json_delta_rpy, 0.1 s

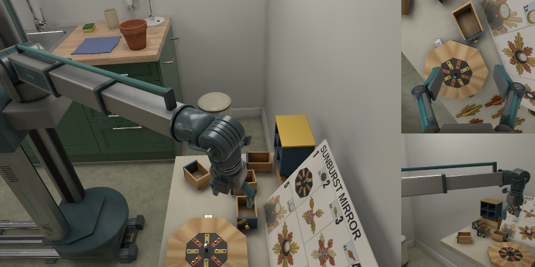R 799 -538 1008, 8 17 -98, 90 -45 0, 79. Camera 788 -1045 1619, -8 78 -62, 100 3 -9

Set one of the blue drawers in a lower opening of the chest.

{"arm": {"position": {"x": 9.5, "y": 6.0, "z": -20.0}, "rotation": {"roll": 0.9, "pitch": 0.2, "yaw": 5.1}, "grip": 0.79}}
